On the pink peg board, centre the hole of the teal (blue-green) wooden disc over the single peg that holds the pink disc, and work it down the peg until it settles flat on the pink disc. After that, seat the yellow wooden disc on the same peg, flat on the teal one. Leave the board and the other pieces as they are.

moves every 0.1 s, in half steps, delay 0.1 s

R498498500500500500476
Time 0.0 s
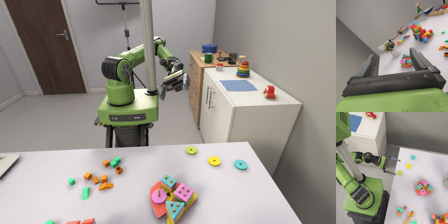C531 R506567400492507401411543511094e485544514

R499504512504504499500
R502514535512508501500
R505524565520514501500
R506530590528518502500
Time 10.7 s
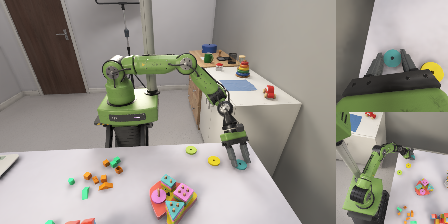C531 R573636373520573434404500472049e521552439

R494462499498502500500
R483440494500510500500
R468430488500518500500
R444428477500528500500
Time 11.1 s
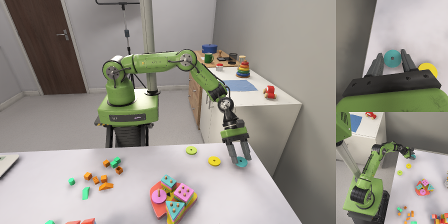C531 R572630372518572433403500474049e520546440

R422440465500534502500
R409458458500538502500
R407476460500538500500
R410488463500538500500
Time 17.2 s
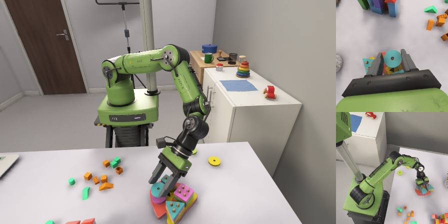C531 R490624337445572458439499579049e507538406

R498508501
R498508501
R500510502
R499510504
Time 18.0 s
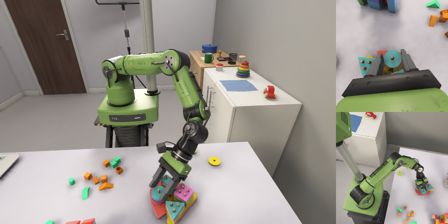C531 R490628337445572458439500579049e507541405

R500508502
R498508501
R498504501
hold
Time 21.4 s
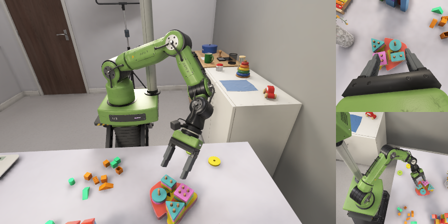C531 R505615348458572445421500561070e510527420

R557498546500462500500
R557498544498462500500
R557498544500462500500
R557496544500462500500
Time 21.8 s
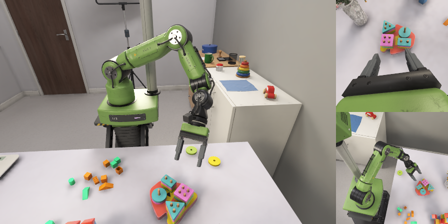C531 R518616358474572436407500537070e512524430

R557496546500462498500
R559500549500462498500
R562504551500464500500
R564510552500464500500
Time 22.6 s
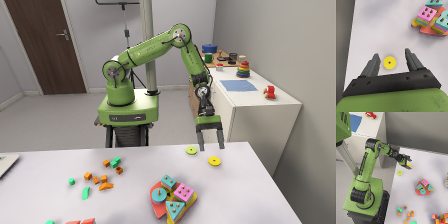C531 R545621378511573432401500483070e515525445

R503528505
R500518502
R498508500
hold
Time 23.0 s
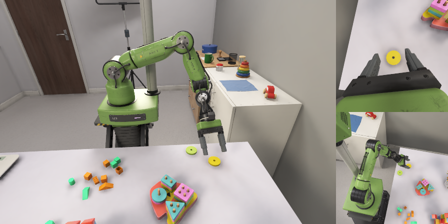C531 R548628381515572432402500478070e517531446

hold
hold
hold
R499508496
R500520492
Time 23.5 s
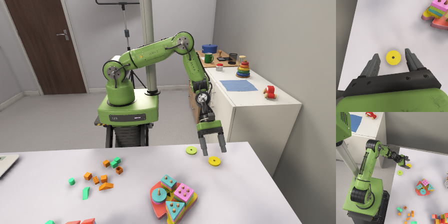C531 R548629380515572432402500478070e517531446

R498528489
R500528492500500500492
R499522496
R499512498
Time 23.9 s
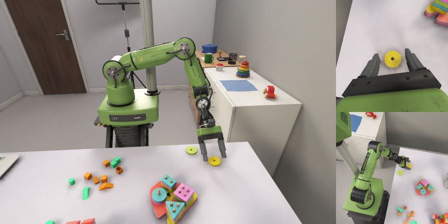C531 R548635378515572432402500478070e519537444

R498506500
hold
hold
R498498501500498500478
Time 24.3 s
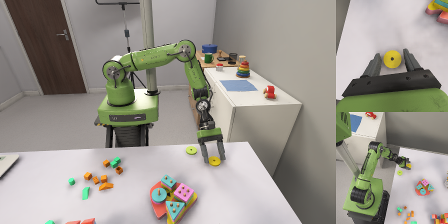C531 R548636378515572432402500478062e519539443

hold
R498498501500500500500
hold
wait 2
R498480500
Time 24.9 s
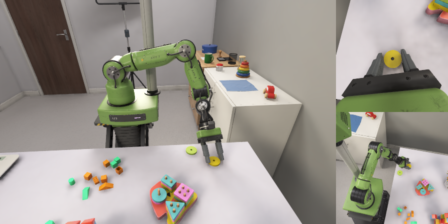C531 R548636378515572432402500478049e519539444

R496462499500502500500
R486440491500512500500
R470428481500522500500
R452432466500532500500
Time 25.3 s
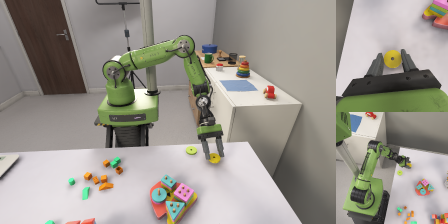C531 R547630377513572432402500481049e518533444

R439444455500538500500
R431462451500540500500
R431476453500540500500
R433486454500540500500
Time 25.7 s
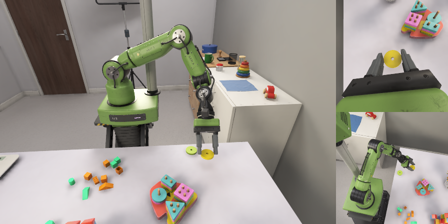C531 R535618369496572431400501507049e514524439

R435492454500540500500
R436496456500540500500
R436496458500540502500
R434496458500540502500
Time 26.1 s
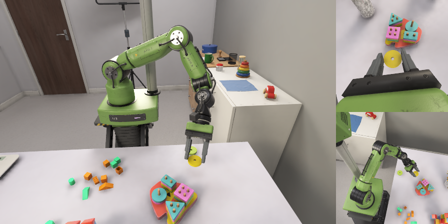C531 R522617359476572435406500535049e513525431

R434498458500540500500
R432498455500538500500
R427498452500538500500
R422500447500538500500
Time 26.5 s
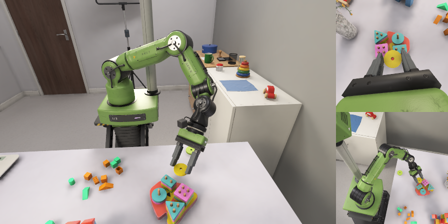C531 R508617349458572445421500561049e511529421

R422504447500534500500
R438510457500524500500
R461514474498512500500
R482512490
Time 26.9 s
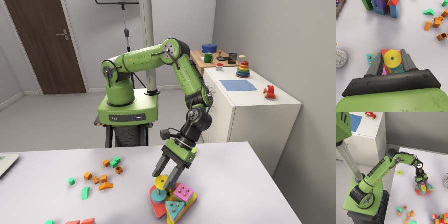C531 R493618338446572457438499578049e507534408

R490510498
R496504499
hold
hold
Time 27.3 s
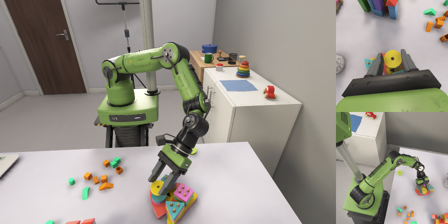C531 R490621337445572458439500579049e507536406

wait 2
R497498503
R497500503
R499502504
R500502502
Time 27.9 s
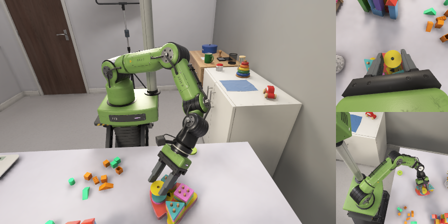C531 R490621337445572457439500579049e507536406

R500504502
R498506501
R498506501
R498506501
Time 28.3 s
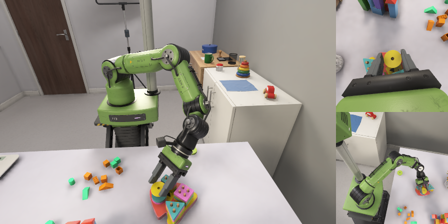C531 R490623337445572457439500579049e507537406

R498506501
R498506501
R500506502
R500508502
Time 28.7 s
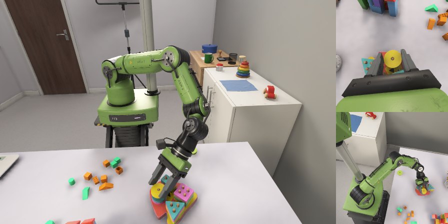C531 R490625337445572458439500579049e507538406

R498508501
R498506501
R498506501
R500506502
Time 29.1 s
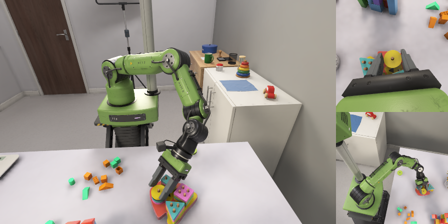C531 R490627337445572458439500579049e507540405

R500506502
R497506503
R497506503
R498502501
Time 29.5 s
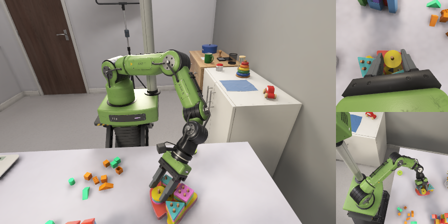C531 R490629337445572457439500579049e507541405

hold
hold
R498498501
hold
hold
hold
R498498501500500500514
R498498501500500500506
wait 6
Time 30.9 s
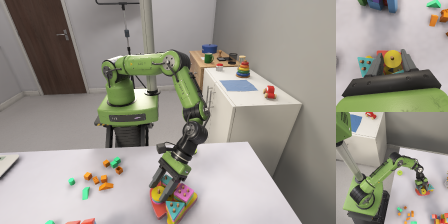C531 R490629337445572458439500579049e507542405

hold
hold
R500492502
R500482502
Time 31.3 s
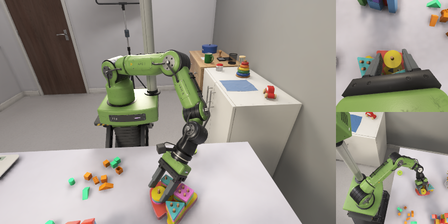C531 R490629337445572458439500579055e507542405

R500466502
R499448504
R504434507500500498515
R515422516
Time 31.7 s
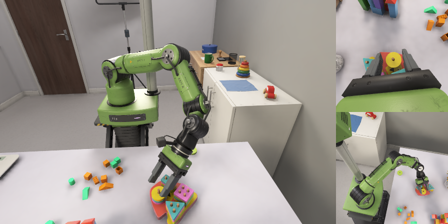C531 R491621337445572457439500579055e507537407

R522426520
R520446519
R513466513
R510478511
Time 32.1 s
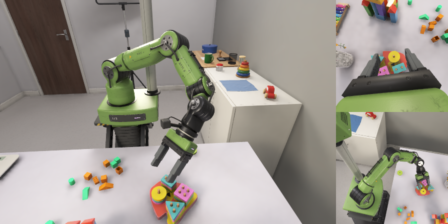C531 R495608341446573458439500579070e506527412

R504486507
hold
hold
hold
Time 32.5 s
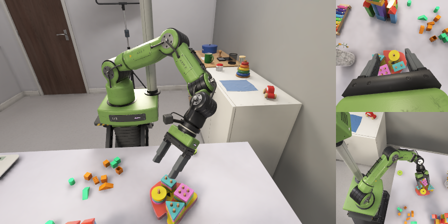C531 R496606342446572458439500579070e507526413

hold
hold
hold
hold
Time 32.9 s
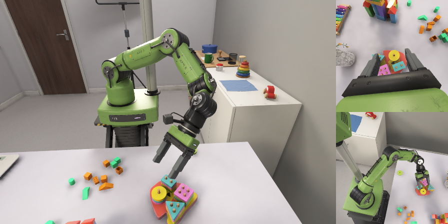C531 R496606342446572458439500579070e507526413

hold
hold
hold
hold
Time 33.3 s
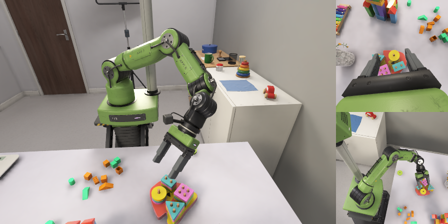C531 R496606342446572458439500579070e507526413

hold
hold
hold
hold
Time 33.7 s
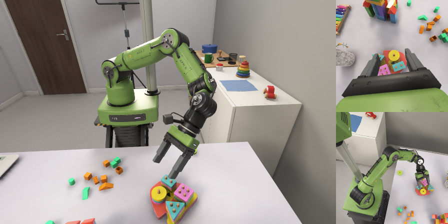C531 R496606342446572458439500579070e507526413

done
